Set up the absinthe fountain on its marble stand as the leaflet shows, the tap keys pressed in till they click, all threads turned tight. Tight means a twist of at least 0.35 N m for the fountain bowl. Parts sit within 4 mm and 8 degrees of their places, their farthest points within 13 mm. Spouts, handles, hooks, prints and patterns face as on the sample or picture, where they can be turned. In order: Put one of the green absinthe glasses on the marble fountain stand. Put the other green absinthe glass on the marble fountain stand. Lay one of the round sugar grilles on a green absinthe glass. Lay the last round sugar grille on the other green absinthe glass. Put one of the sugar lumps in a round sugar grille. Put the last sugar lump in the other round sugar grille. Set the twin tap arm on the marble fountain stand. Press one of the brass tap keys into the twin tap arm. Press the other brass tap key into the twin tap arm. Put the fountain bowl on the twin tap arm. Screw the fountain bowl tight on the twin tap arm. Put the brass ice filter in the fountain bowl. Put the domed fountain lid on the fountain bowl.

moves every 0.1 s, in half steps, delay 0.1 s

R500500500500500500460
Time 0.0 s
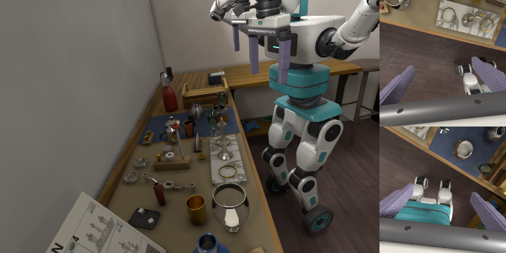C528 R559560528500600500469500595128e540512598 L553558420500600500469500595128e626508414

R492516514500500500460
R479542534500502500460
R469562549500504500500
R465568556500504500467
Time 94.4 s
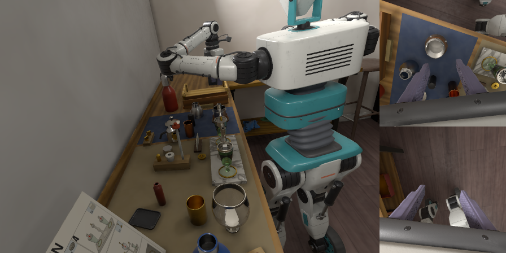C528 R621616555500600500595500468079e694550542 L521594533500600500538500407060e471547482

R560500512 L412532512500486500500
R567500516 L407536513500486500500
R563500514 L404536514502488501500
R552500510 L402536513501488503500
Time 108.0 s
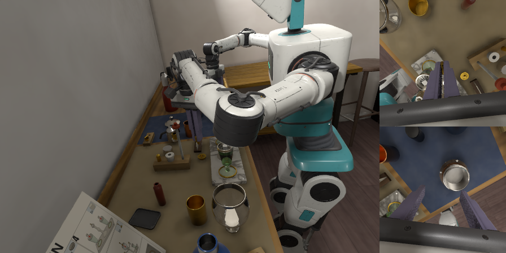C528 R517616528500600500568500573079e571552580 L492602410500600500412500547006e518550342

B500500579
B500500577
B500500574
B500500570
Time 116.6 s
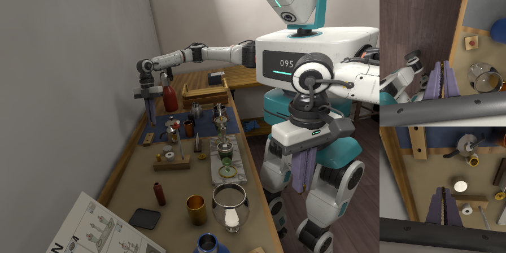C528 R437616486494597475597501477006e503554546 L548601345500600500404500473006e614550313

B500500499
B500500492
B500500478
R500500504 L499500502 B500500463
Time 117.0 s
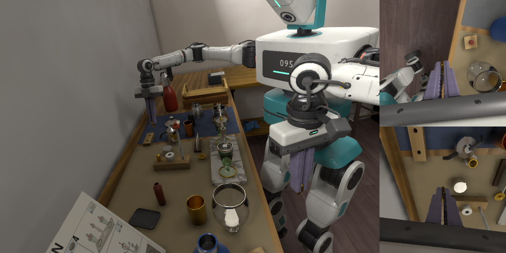C528 R438616488493597475597500476006e504554547 L546601346500600500403500474006e613550313

B500500450
L499500502 B500500441
L499500502 B500500434
R502500501 B500500431
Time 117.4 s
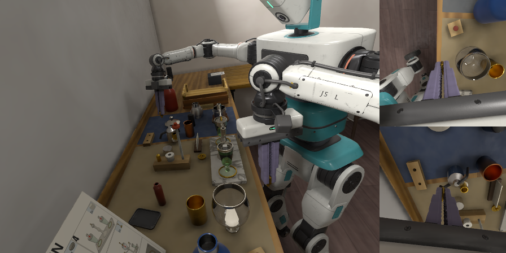C528 R446616515489597476592500460006e519554560 L530601357500600500400500490006e593550313

B500500432
R500500500501502498500 B500500437
R500500500 B500500445
B500500456
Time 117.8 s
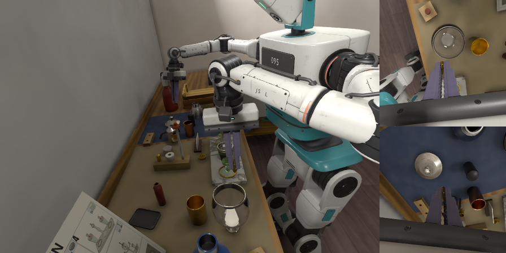C528 R463616546485597479581500442006e544554575 L513601373500600500401500511006e565550318

R498500499 B500500470
B500500485
R498500495500498500500 L500500496
hold
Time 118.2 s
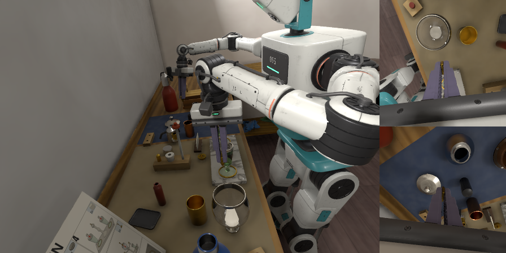C528 R471616556483597480576500435006e557554580 L508601381500600500402500519006e552550322

hold
hold
R503498495500498500500 L502498505
R522486464500492500500 L505488532500496500500
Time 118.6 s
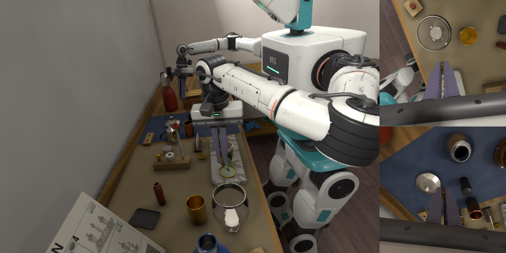C528 R471616555484597480577500436006e557554580 L508601380500600500402500518006e553550322

R541474433500484500500 L510476562500494500500
R551470418500480500500 L514470580500492500500
R554468413498480499500 L516468588500490500500e455452546
R554468413498480499500 L518466589500490500500e457440554
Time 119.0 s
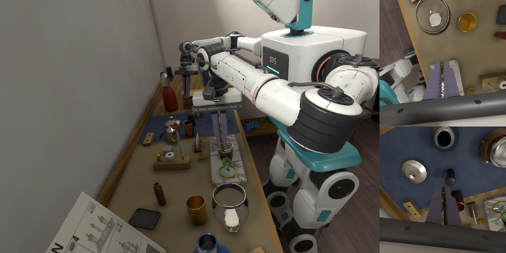C528 R479612543485597479583501445006e560554581 L510597392500600500401500514006e545547328

R554468413499478497500 L518466589503492499500e462442557
R553466410499478497500 L514470583503492499500e467450557
R552468412498478499500 L512474570502492501500e476454553
R554468413498478499500 L508486543e489468533
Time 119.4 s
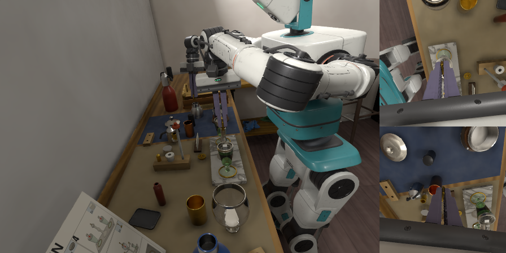C528 R492603521490597477592501460006e559552581 L514589413500600499400500506006e536534341

R555466411498480499500 Le497490510
R553468410498480499500
R552468412498478499500
R553468415498478499500
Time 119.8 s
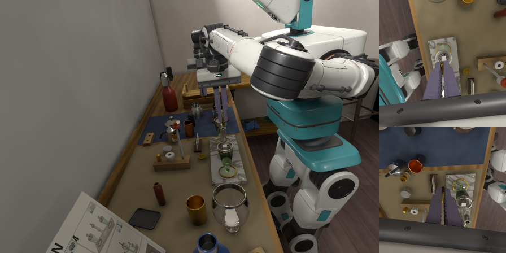C528 R504596502493597475597501476006e553549578 L515588417500600500400500505006e535531345

R553468415498480499500e450468466 L500498500
R551470414499480497500
R546472423498482499500
R529482454498488499500
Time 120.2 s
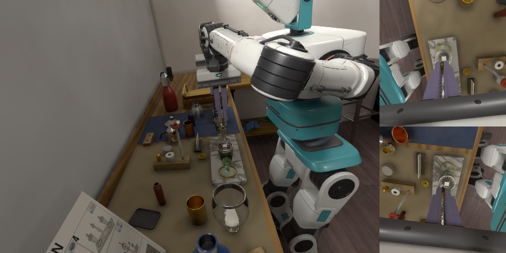C528 R516589483498597475600500491006e541543570 L515588417500600500400500506006e535531345

R509494487
hold
hold
hold
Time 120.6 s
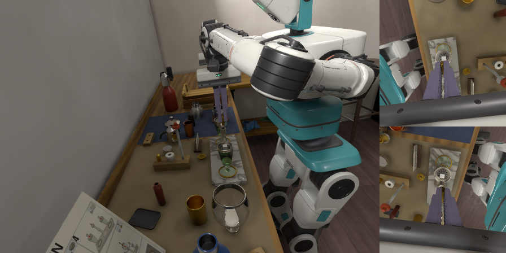C528 R518588479499597474600499495006e538541567 L515588417500600500400500506006e535531345

hold
R496510486 L500512513
R495522475502498501500 L498524524
R496526478 L498526521
R496522486499498502500 L500522513
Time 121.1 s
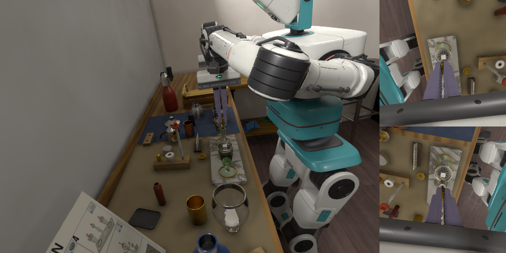C528 R517590476499597475600500495006e535541565 L514590419500600500400500506006e533531347

R499518493 L501518507
R501514498 L501514503
R502516501 L500516500
R502522501 L500520500
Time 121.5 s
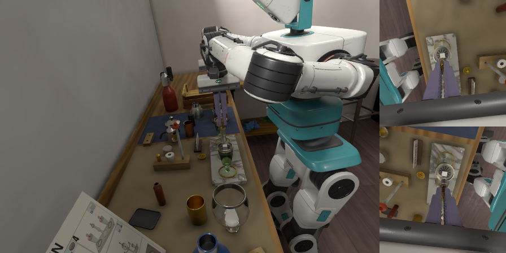C528 R517593474498596474600501496006e534542564 L514594421499600500400499506006e532533348

L500518500499500497500
R502522501
hold
hold
